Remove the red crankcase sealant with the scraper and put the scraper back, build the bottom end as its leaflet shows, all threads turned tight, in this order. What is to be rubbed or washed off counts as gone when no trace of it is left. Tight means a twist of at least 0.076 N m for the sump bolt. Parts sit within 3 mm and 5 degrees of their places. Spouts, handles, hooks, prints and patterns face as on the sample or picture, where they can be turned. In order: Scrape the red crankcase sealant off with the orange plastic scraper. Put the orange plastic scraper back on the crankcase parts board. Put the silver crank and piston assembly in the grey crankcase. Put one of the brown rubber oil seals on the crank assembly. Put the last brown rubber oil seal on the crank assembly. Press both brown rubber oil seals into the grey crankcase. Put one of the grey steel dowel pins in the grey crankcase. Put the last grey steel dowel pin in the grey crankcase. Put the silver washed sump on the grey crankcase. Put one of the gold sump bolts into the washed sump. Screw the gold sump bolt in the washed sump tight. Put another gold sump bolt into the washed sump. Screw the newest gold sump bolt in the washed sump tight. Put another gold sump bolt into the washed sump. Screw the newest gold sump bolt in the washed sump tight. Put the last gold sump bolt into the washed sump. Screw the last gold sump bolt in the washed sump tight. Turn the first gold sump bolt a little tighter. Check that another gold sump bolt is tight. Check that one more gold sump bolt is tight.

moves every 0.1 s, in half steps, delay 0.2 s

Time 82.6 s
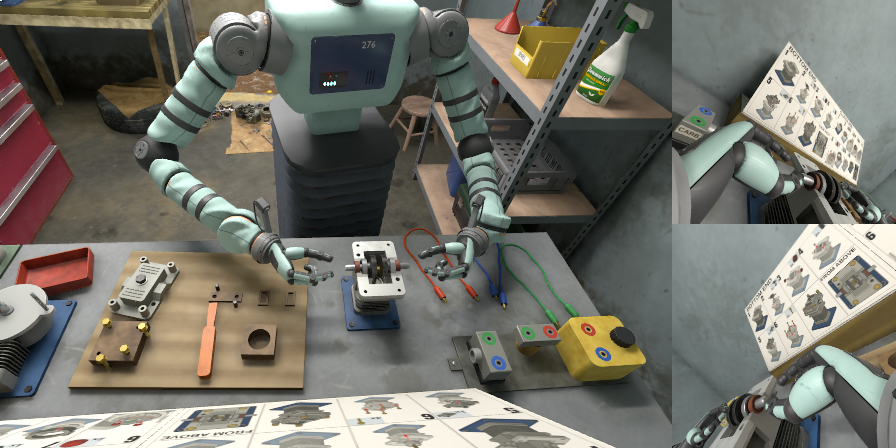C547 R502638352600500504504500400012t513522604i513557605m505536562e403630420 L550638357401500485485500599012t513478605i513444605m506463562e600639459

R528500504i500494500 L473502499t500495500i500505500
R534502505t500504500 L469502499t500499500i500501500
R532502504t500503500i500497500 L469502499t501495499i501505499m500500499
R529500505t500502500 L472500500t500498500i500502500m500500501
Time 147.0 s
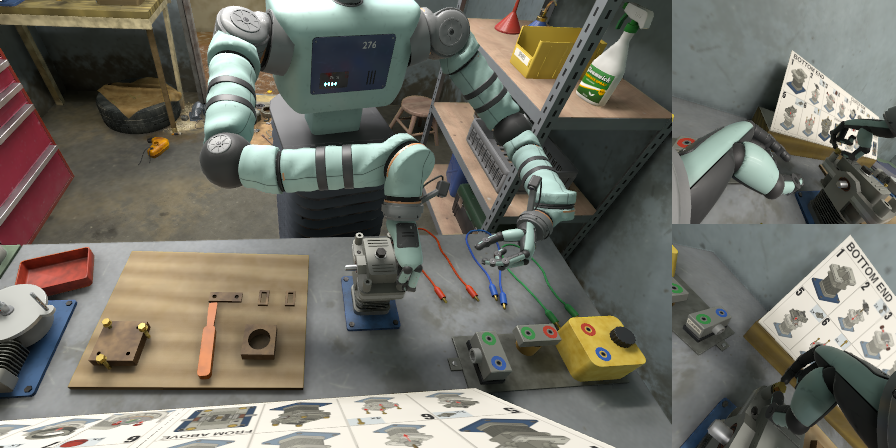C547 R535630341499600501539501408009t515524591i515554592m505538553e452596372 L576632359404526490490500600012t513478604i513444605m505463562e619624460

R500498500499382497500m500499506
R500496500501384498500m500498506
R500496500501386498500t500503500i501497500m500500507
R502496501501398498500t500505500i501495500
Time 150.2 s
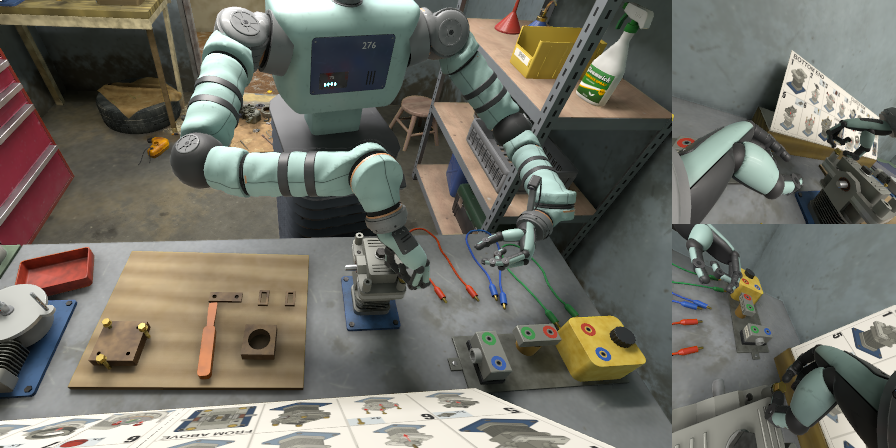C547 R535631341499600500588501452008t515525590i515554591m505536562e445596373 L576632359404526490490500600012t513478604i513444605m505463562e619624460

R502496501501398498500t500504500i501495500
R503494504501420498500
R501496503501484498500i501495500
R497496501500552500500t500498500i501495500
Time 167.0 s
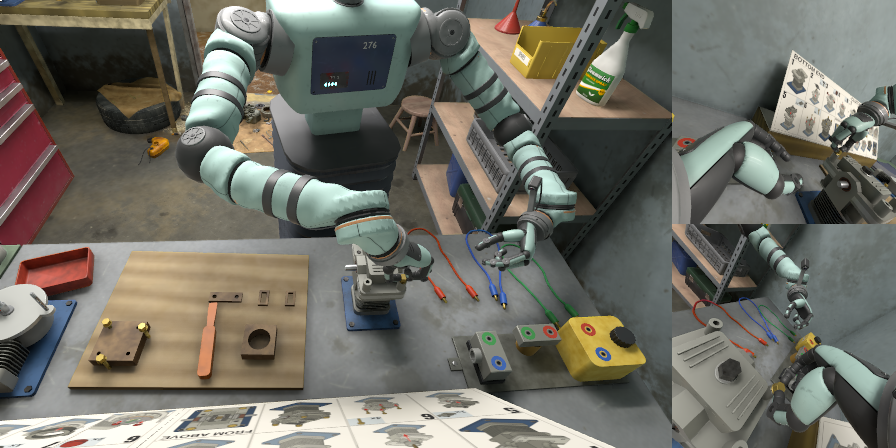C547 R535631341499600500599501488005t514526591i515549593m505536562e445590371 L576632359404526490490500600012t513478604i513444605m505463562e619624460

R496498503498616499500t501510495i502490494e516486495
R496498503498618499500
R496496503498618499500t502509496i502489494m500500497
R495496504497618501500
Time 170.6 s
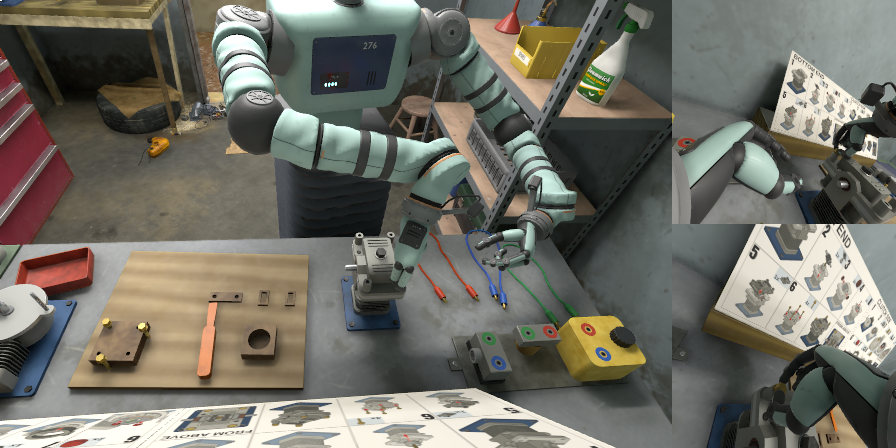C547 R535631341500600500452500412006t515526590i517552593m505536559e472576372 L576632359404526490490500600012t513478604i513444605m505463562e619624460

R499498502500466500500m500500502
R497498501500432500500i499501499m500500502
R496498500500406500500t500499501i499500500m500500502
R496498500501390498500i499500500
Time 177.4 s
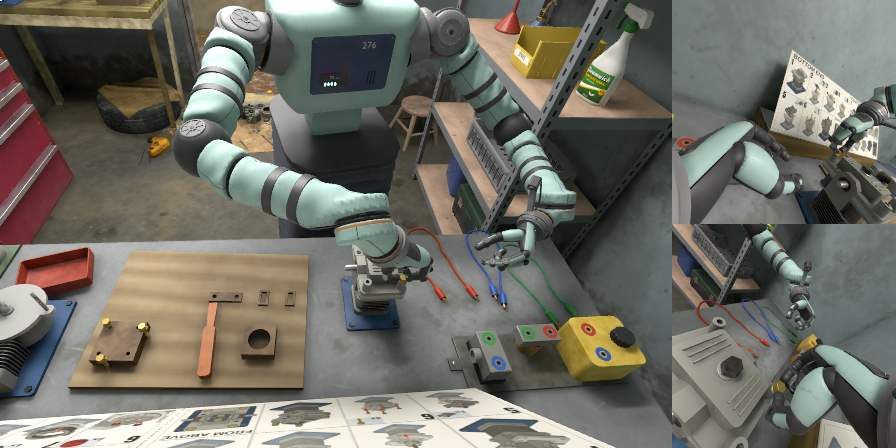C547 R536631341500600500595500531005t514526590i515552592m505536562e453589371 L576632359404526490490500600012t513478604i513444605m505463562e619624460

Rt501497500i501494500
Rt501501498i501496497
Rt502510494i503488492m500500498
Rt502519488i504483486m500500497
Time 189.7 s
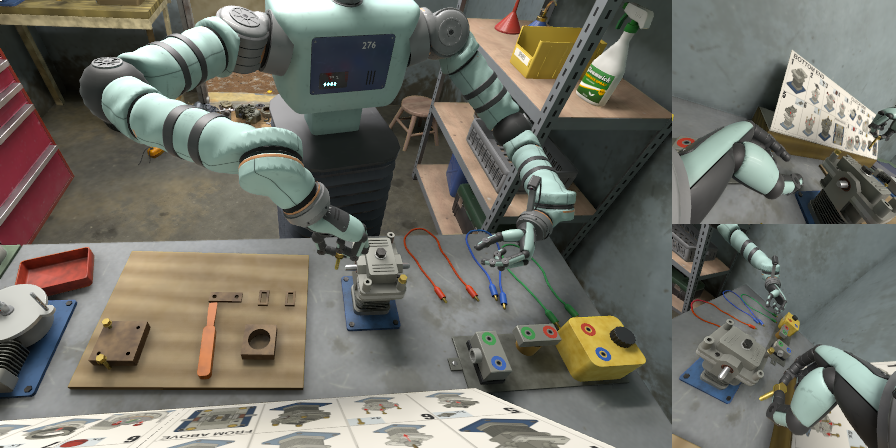C547 R514615339500600501600500500003t515527590i516547592m506537553e428572373 L576632359404526490490500600012t513478604i513444605m505463562e619623460

R518524505498486499500
R505516503500494500500
R499506502
hold
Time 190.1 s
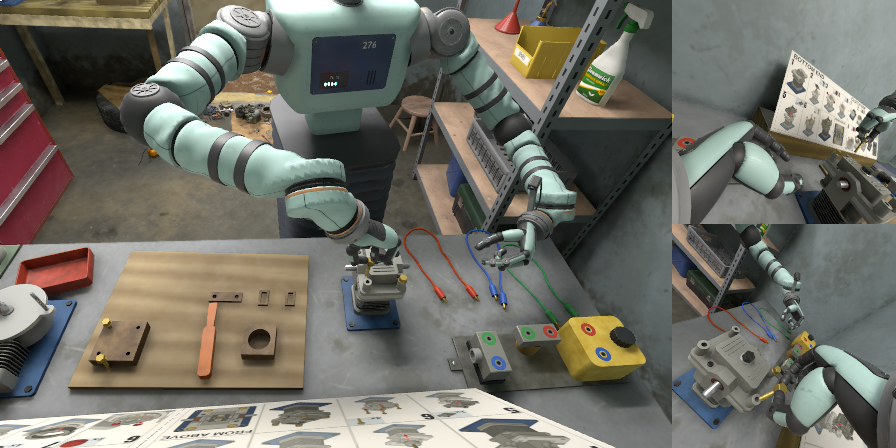C547 R520621339500600500599500514003t515527590i516547592m506537553e435576371 L576632359404526490490500600012t513478604i513444605m505463562e619623460

hold
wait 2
R496498503
hold
hold
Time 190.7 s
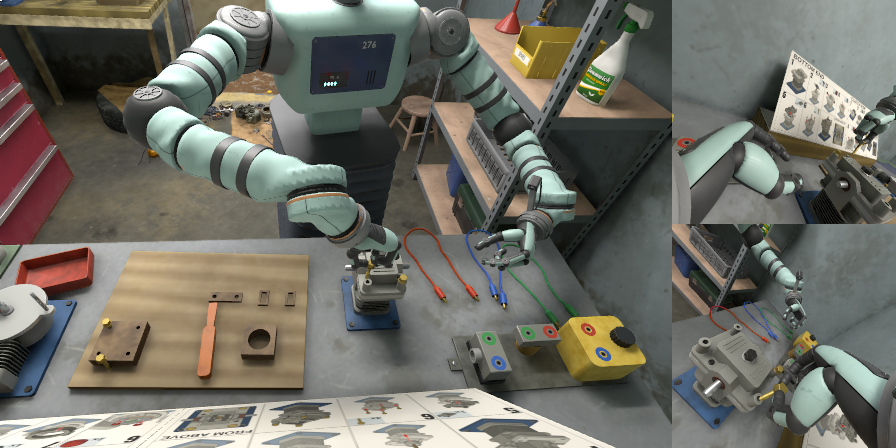C547 R520621339500600500599500514003t515527590i516547592m506537553e435577371 L576632359404526490490500600012t513478604i513444605m505463562e619623460

hold
R499500502500500496500
R500502500500500491500
R500504500499500490500
R499510502499500493500
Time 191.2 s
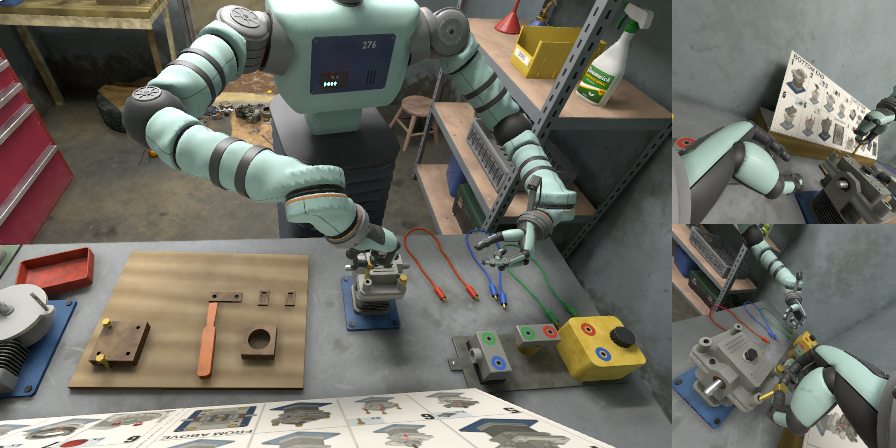C547 R520622339503600501599497514003t515527590i516547592m506537553e434578371 L576632359404526490490500600012t513478604i513444605m505463562e619623460

R499514502500502496500
R499518502
R501522503
R499524502
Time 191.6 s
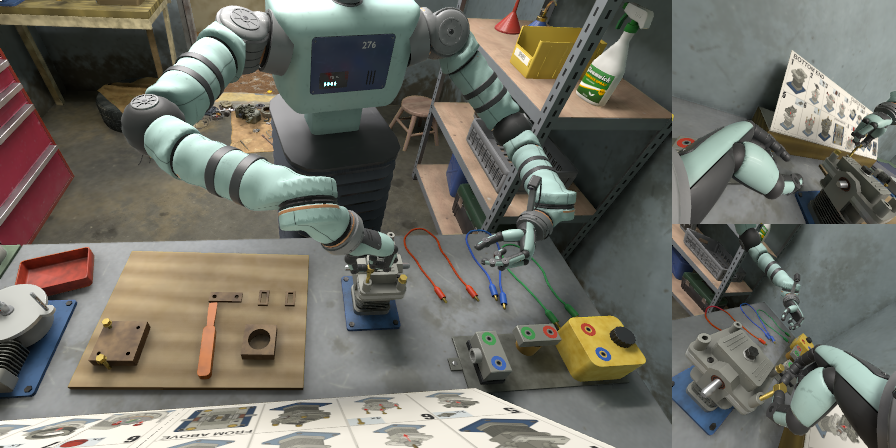C547 R520625339506600500599494513003t515527590i516547592m506537553e433581372 L576632359404526490490500600012t513478604i513444605m505463562e619623460

R498522503
R499514502
R499506502
hold
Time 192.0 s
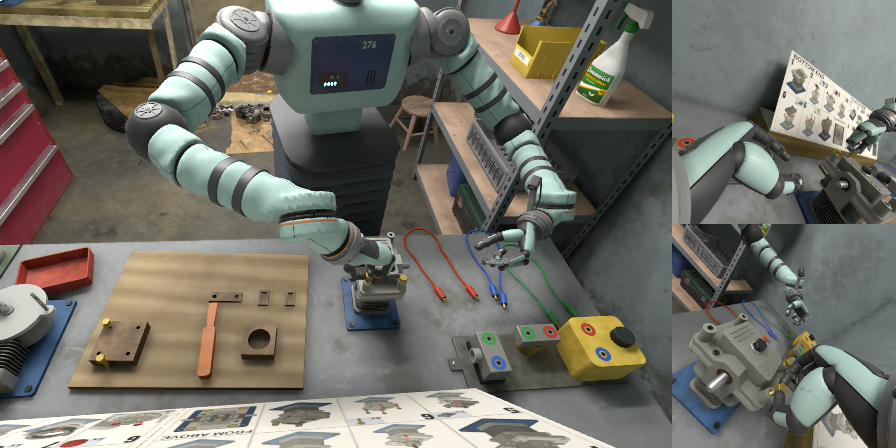C547 R521630339506600501599494513003t515527590i516547592m506537553e433584372 L576632359404526490490500600012t513478604i513444605m505463562e619623460

hold
R496494503501530507500t501507497i501493496
R495492502501564514500t501510496i502491495
R494492503501586510500i502490494
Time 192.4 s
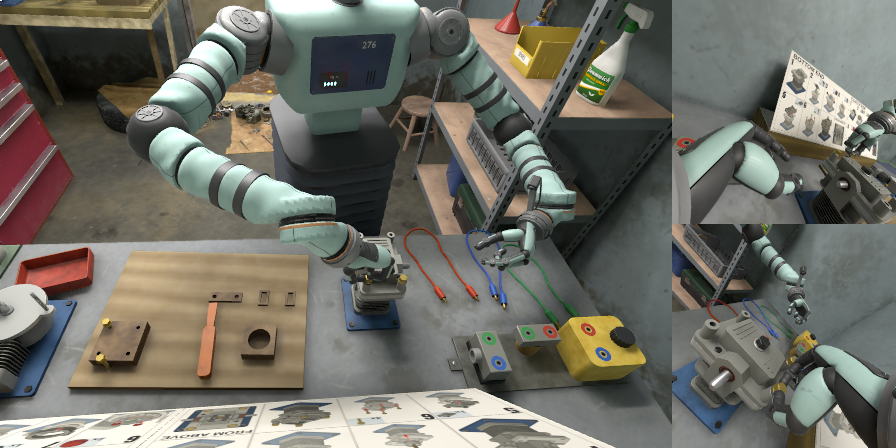C547 R520631339506600500599494510003t515527590i516547592m506537553e432583372 L576632359404526490490500600012t513478604i513444605m505463562e619623460

R494494506501598503500t501510496i502489494
R496494507500602500500i499488493
R495494504498606499500m500501499
R495494504498608499500
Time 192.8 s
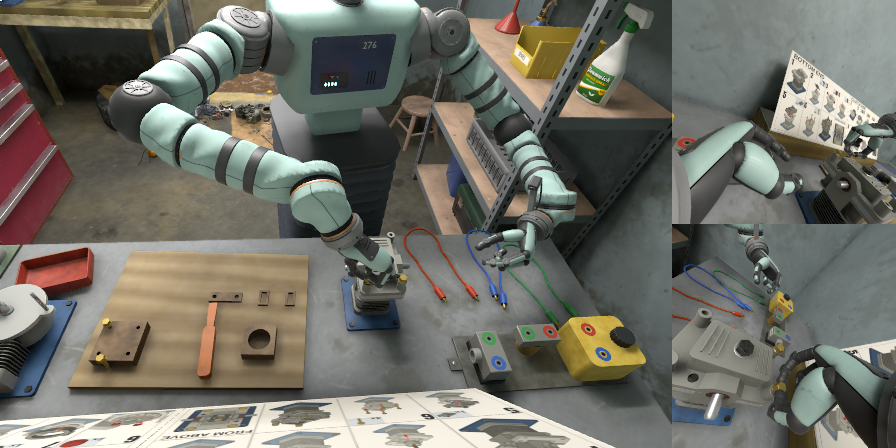C547 R520631339499600501579501438002t515528591i515548593m506537553e431572372 L576632359404526490490500600012t513478604i513444605m505463562e619623460

R497496505498608499500e570480486
R497496505500608500500
R499496506499606502500t500508496i502490494
R499494506499594502500t500503499i501496498
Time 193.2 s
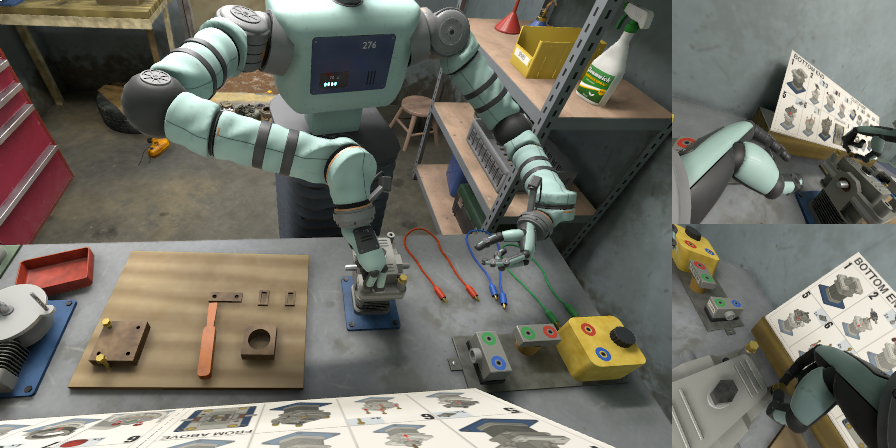C547 R519631339501600501519501402003t516528591i515548593m505538552e444568370 L576632359404526490490500600012t513478604i513444605m505463562e619623460

R500494504499574502500t500499500i500501500
R500494504499518502500
R498496503499454502500t500498500i500502500
R497498501500412500500t500497499i500502499
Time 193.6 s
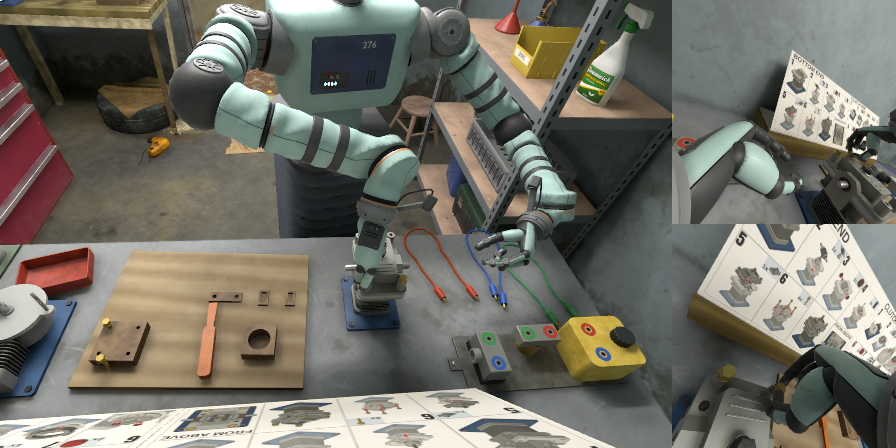C547 R519630340500600500460501408004t515527591i515549593m505538552e456564370 L576632359404526491490500600012t513478604i513444605m505463562e619623460

R497498501501392498500t500495500i500505499m500500501e406532505
R497498501501384498500t499498500i499505499m500499504
R500496500498382499500t499500500i499504498m500500505
R501496498499388497500i500501499m500500505
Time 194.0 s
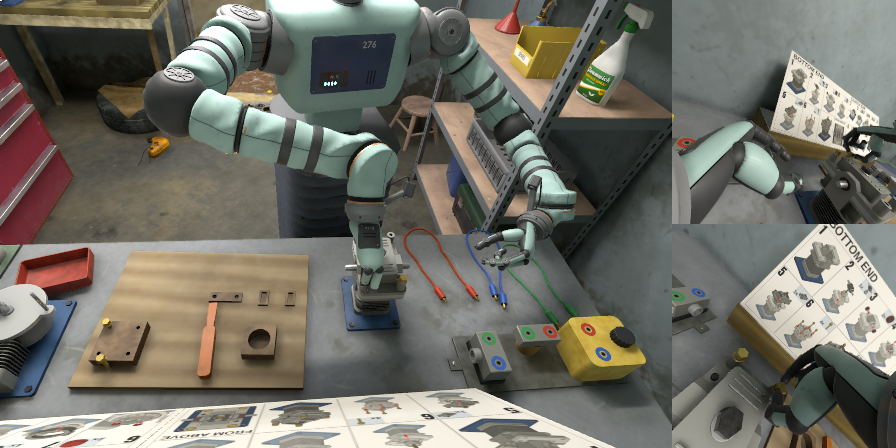C547 R519630340500600501526501404010t515523591i515553593m505538553e438570370 L576632359404526490490500600012t513478604i513444605m505463562e619624460

R500496500501394498500m500500505
R501496498499398497500i500499500m500499504e492532502
R501496498501398498500m500499504e509554500
R502496501501400498500t500504500i500496500
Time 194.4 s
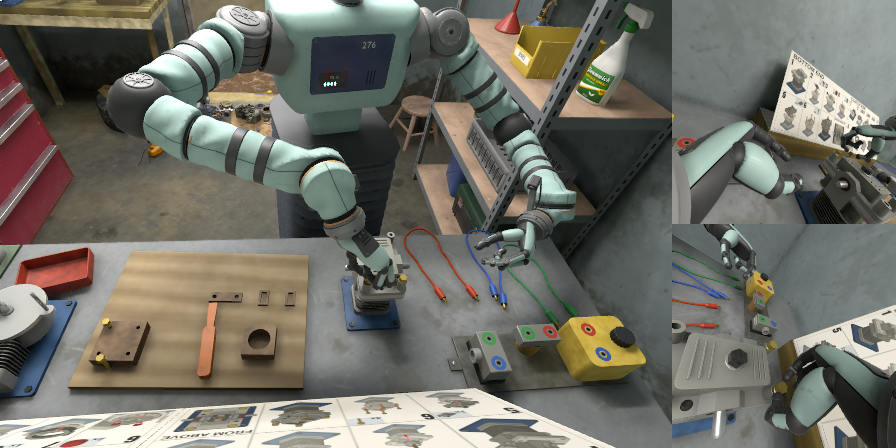C547 R519630339498600500589501455010t515524590i515555591m505538559e430575372 L576632359404526490490500600012t513478604i513444605m505463562e619624460

R503496504501408498500i500495500
R500498504501440498500t500504500
R500496504499506497500i501495500
R498496503499564502500i501495500
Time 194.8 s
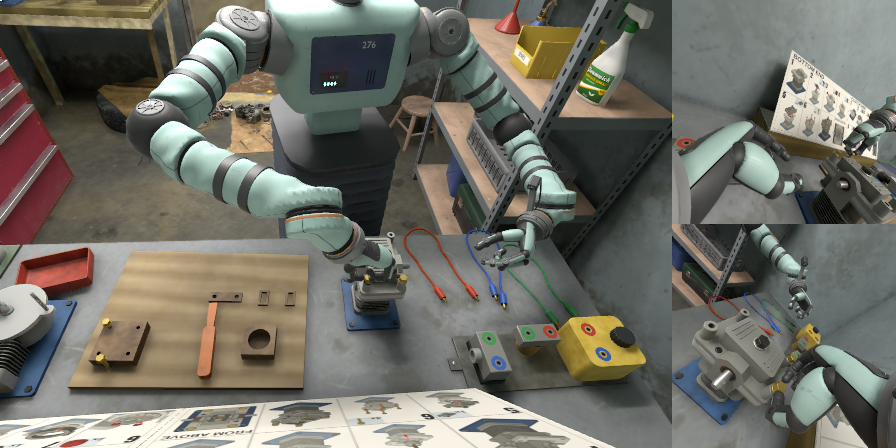C547 R520630339500600500597500525004t515527591i515551592m506537562e437583371 L576632359404526490490500600012t513478604i513444605m505463562e619623460

R495498502499594502500t500499499i500498499
R496498503498604499500t501503497i501495497m500500498
R495498504499604497500t501507495i501492494m500500497
R496498503501602498500
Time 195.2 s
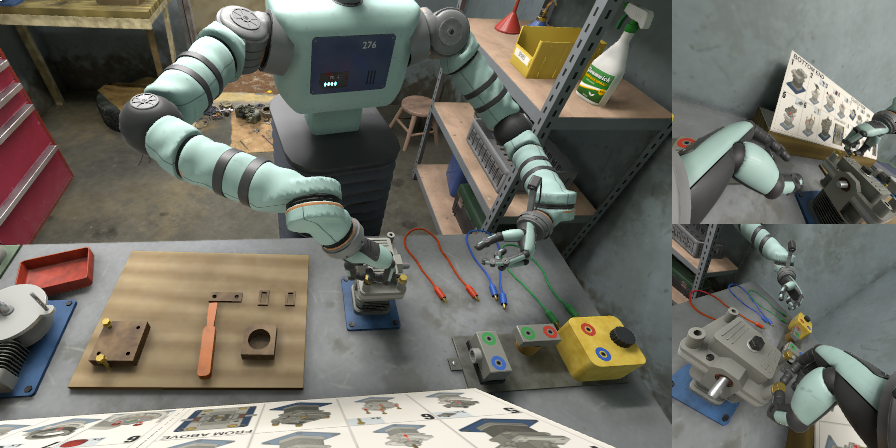C547 R520630339499600500593501464003t514528590i515550592m506537562e430576372 L576632359404526490490500600012t513478604i513444605m505463562e619623460

R498498503500608500500t501508497i502489494m500500497
R497496505497614501500i502490495m500500497
R498496503497618501500
R500496504499618502500t500506498i502491496m500500498
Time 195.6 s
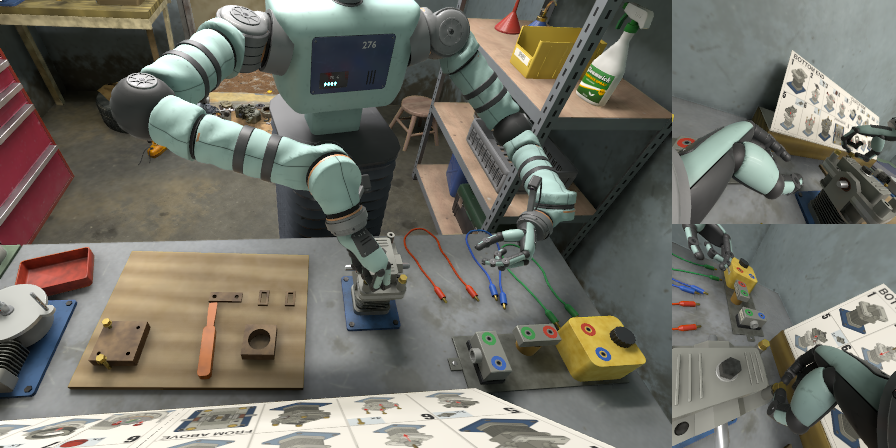C547 R519630339500600501538501408002t515529589i515549592m506537558e437571371 L576632359404526490490500600012t513478604i513444605m505463562e619623460

R500496504499606502500t500503499i501496498m500500501e599470496
R501498503497588501500t500500499i500501500
R499496502497556501500t500499500
R499496502499522502500t500498500i499502500
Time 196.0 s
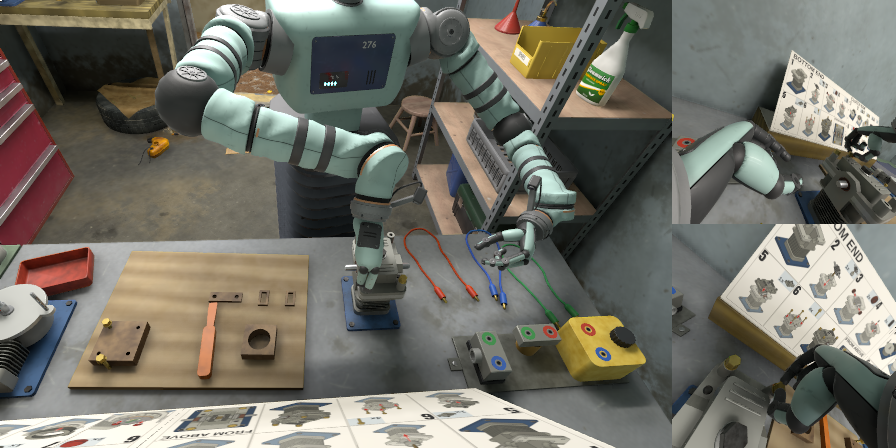C547 R519630340501600501468501405002t515528589i516549592m506537557e456565370 L576632359404526490490500600012t513478604i513444605m505463562e619623460

Rt500497500i499503499
hold
R496496503500498500500i499503500m500500501
R496496503500472500500t500499501i500502500m500500502
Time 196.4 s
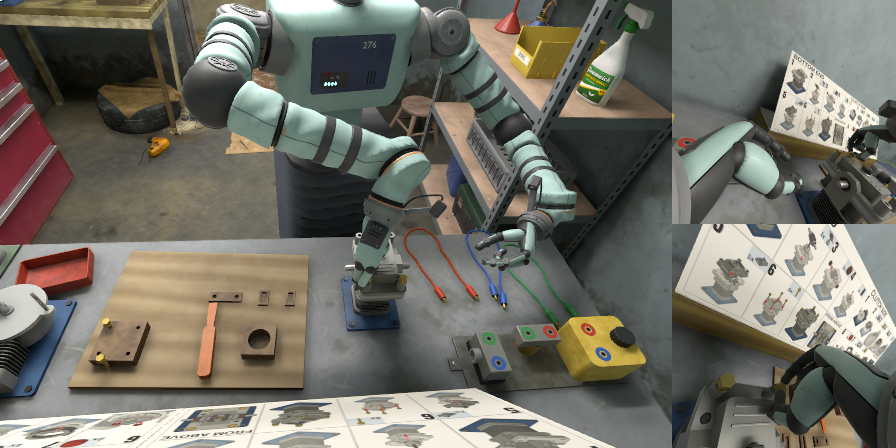C547 R519630340500600500453500412006t515526589i515552591m506537558e459564370 L576632359404526490490500600012t513478604i513444605m505463562e619623460

R497498501500438500500m500500503
R497498501501410498500m500500503
R497498501501392498500
R497498498498384499500e409528511
